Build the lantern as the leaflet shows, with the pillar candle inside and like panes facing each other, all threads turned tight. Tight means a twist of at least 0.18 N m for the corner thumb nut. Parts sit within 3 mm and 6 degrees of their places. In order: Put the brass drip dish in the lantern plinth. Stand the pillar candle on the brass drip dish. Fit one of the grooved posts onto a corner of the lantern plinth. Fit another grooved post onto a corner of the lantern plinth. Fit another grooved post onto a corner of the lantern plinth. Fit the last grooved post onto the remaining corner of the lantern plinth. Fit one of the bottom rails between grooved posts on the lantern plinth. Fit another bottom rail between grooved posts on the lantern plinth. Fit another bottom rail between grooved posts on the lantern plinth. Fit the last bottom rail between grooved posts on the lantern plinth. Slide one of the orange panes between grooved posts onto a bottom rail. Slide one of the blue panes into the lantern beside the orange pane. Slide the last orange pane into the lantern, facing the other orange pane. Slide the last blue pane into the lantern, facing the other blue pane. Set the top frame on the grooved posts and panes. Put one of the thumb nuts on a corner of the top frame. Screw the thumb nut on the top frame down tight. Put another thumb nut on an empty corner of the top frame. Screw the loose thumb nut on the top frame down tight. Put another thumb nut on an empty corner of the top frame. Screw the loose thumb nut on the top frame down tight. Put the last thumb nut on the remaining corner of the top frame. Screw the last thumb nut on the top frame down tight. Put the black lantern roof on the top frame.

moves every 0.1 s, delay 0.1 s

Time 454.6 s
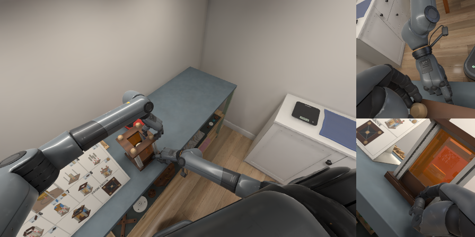C549 R479699340468594513413466535000t535577594i529610620m506540565r487537560e572620272 L466651350469595492408468479030t517476623i526430625m506430624r487460566e413584276

Ri500489504 L499501503500443500500
R503508500i500489504 L499501503500442500500
Ri500489504 L498501504501442500500
Ri500488503 L497501503501443500500
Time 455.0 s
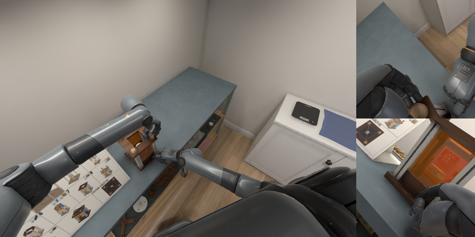C549 R480699340468594513413466535000t535577594i530610621m506540565r487537560e572620272 L466651351483595473449468420030t517476623i526430625m506430624r487460567e411589272

Ri500489503 L497500502500443501500
Ri500489503 L498501502500443501500e517514499
Ri500489503 L498501502500443501500
Ri500489503 L497501500499447501500
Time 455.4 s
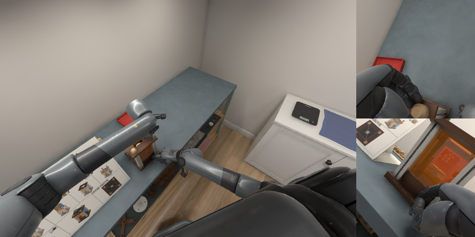C549 R480699340468594513413466535000t535577594i530610621m506540565r487537560e572620272 L466651351513595471538469413030t517476623i526430625m506430624r487460567e418597269

Ri500489503 L498501500499467501500
Ri500489504 L499501500500489501500
Ri500489504
Ri500488504
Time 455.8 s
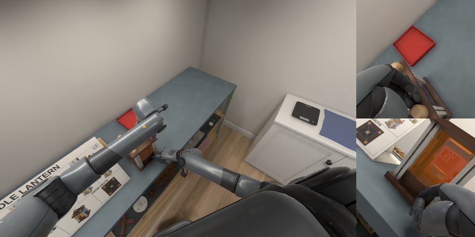C549 R479699340468594513413466535000t535577594i530610620m506540565r487537560e572620272 L466651351523595479569469435030t517476623i526430625m506430624r487460567e422599269

Ri500488504 Lt500498500i500503500m500502500
Ri500488504 L501501501t500493500i500505500m500508500
Ri500488504 L501501501500502500500t500491500m500505500
Ri500488503 L501501501500504500500t500497500i500505500m500505500
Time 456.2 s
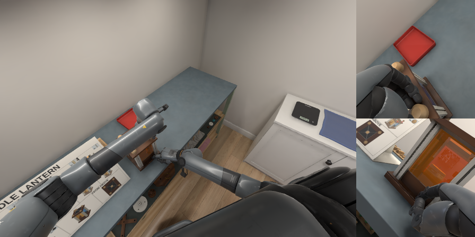C549 R480699340468594513413466535000t535577594i530610621m506540565r487537560e572620272 L466651351522595478569469434023t517473623i525433625m506434625r487460567e422599269

Ri500488503 L500501501500510500500t500502500i500505500m500500499
Ri500488503 L501502502500529500500t501500500i500501500m500501500e486491501
Ri500489503 L503502502499547500500t501494499i500502499m500502499r500500499
Ri500489504 L503502500499555500500t501489498i500503499m500504499r500500497
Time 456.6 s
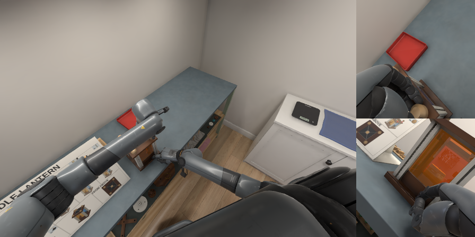C549 R480699340468594513413466535000t535577594i529610620m506540565r487537560e572620272 L466651351514595472545469416021t517472623i525435625m506435624r487460567e417596269

Ri500489504 L503501500500558499500t500489497i500504498m500505498
Ri500489504 L503502499500558499500m500506498r500500497
Ri500489503 L502502499500558499500i500505499r500500497
Ri500489503 L501502498499557499500t500491498r500500497
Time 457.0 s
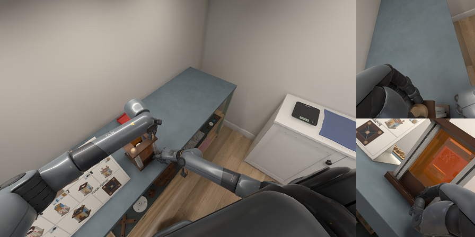C549 R480699340468594513413466535000t535577594i530610621m506540565r487537560e572620273 L466651351491595470474469409018t517470623i525435624m506435624r487460564e412591270

Ri500489503 L501502497499557500500r500500497
Ri500489503 L500502497499557500500
Ri500489504 L499502497499557500500m500507498r500500497
Ri500489504 L498502497499558499500
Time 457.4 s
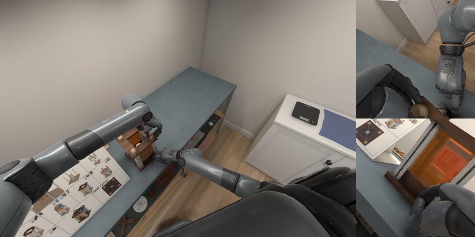C549 R479699340468594513413466535000t535577594i530610620m506540565r487537560e572620272 L466651350470595490410468470018t517470623i525436625m506435624r487460560e414583277

Ri500489504 L498502498499558499500
Ri500488504 L497502498499557500500i500503499m500506498r500499499
Ri500488503 L496502499499557500500
Ri500488503 L496502499499557500500e520489513
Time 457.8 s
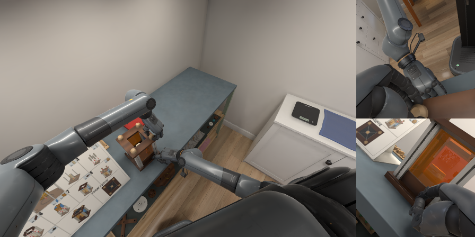C549 R480699340468594513413466535000t535577594i530611621m506540565r487537560e572620273 L466651350472595514414469541018t517470623i525436625m506435625r487460558e420580282

Ri500488503 L496502500500558501500m500506498r500499499e517489511
Ri500488504 L496502501500558501500e515491508
Ri500488504 L496502502500557500500e510493506
Ri500488504 L496502503500557501500e505493504
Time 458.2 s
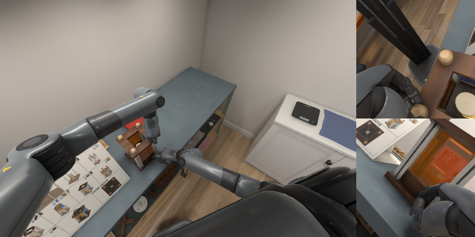C549 R479699340468594513413466535000t535577594i530610620m506540565r487537560e572620273 L465651350496595531487469594018t517470624i525436624m506435625r487458557e427575287

Ri500488504 L497502503500553501500e502494504
Ri500488504 L498502503500533501500
Ri500488504 L499502502500512501500
Ri500488503 L500502502
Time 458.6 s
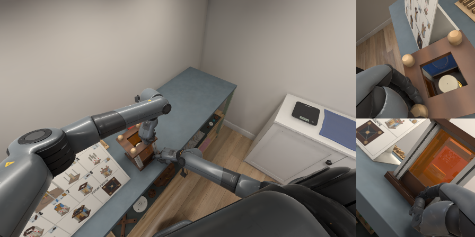C549 R479699340468594513413466535000t535577594i530610621m506540565r487537560e572620272 L465651351514595527543469585018t517470624i525436624m506435625r487458557e427573288

Ri500488503
Ri500488503 L499501501500500500500
Ri500489504
Ri500489504
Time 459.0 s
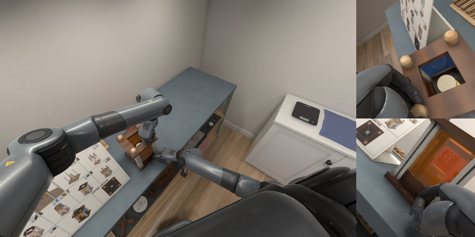C549 R479699340468594513413466535000t535577594i529610620m506540565r487537560e572620272 L465651351515595526545470584018t517470624i525436624m506435625r487458557e427573287

Ri500489504
Ri500488504 L499501501500500500500
Ri500488503
Ri500488503 Lt499490497r500499499
Ri500488503
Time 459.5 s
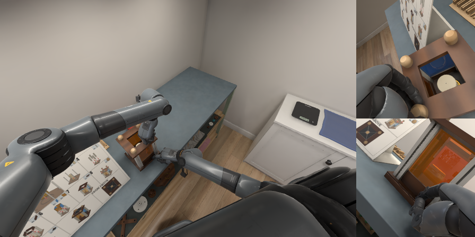C549 R479699340468594513413466535000t535577594i530610621m506540565r487537560e572620272 L465651351515595526545470584018t517470623i525436624m506435625r487458557e427573287

Ri500489504 Lt499491497r500499500
Ri500489504 L500501501t500496499i500501500m500503499
Ri500489504 L500502502500499500500t501500500i500499500m500499500r500501501
Ri500488503 L500502502500497500500t501501500r500501500
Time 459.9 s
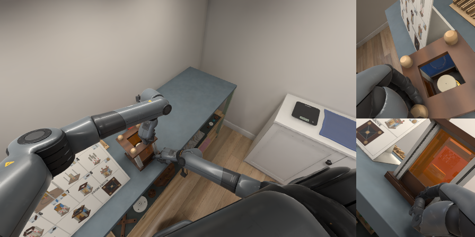C549 R480699340468594513413466535000t535577594i530610621m506540565r487537560e572620272 L465651351515595526545470584019t516471623i525436624m506435625r486457556e427573287

Ri500488503 L500502502500494500500t501502500i500498500m500498500
Ri500488503 L501501501500480500500t500502500i500497500m500497500
Ri500489504 L501500500500459500500t500503500i500496500m500496500
Ri500489504 L502500500500447500500t500505500i500495500m500496500r500501504
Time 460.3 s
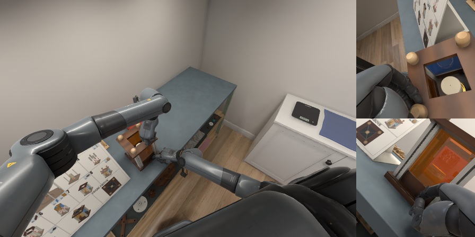C549 R479699340468594513413466535000t535577594i530610620m506540565r487537560e572620272 L465651351505595530514470594025t517474623i525432624m506432625r487458556e428575287

Ri500489504 L502500501500444500500t500504500i500497500r500501505e494505496
Ri500488504 L501500501500443501500t500502500r500500507
Ri500488503 L501500502500443500500r500501506
Ri500488503 L502501502500443500500r500501505
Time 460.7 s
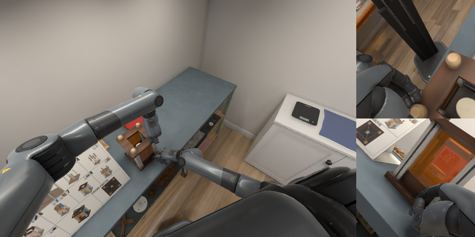C549 R479699340468594513413466535000t535577594i530610621m506540565r487537560e572620272 L465651350479595523438469572031t517477623i526429624m506429625r487459563e424578284

Ri500488503 L501500503500443500500e478507488
Ri500489503 L501500503501443500500
Ri500489504 L501500503501443500500
Ri500488504 L501501504500443500500
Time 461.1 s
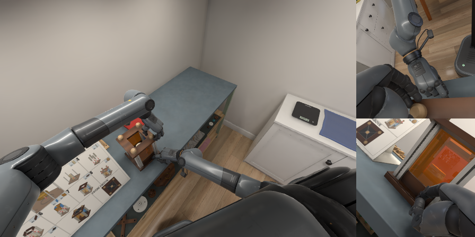C549 R480699340468594513413466535000t535577594i529610620m506540565r487537560e572620272 L466651350468595502405468508031t517477623i526429624m506429625r487460566e417580280

Ri500489504 L500501504500443500500
Ri500488504 L499500504501442500500
Ri500488504 L498500504501443500500
Ri500488503 L498501504501443500500e497512489
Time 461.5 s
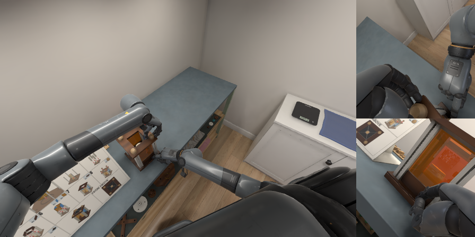C549 R480699340468594513413466535000t535577594i530610621m506540565r487537560e572620272 L466651350478595477433468433031t517477623i526429624m506429625r487460566e411585274

Ri500488503 L498501503500443500500
Ri500489503 L498501502500443501500
Ri500489503 L498501502500443501500
Ri500489504 L498500502500443501500
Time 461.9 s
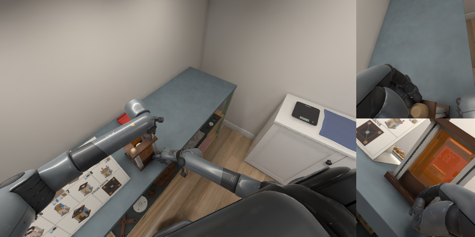C549 R480699340468594513413466535000t535577594i529610620m506540565r487537560e572620272 L466651351507595469519468407031t517477623i526429624m506429625r487460566e414594270

Ri500489504 L497500501500443501500e522513501
Ri500489504 L497501500500458501500
Ri500489503 L499501500500481501500
Ri500488503 L500501501
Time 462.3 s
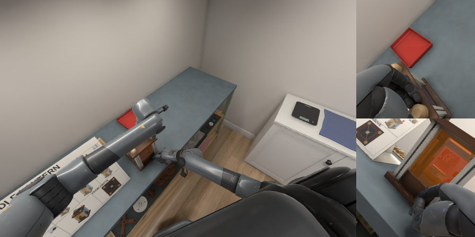C549 R479699340468594513413466535000t535577594i530610621m506540565r487537560e572620272 L466651351523595479568469434031t517477623i526429624m506429625r487460566e421598270

Ri500488503
Ri500489504 L499501501m500501500
Ri500489504 L500501501500501501500t500494500i499506500m500505500
Ri500489504 L500501501500502501500t500490500i499510500
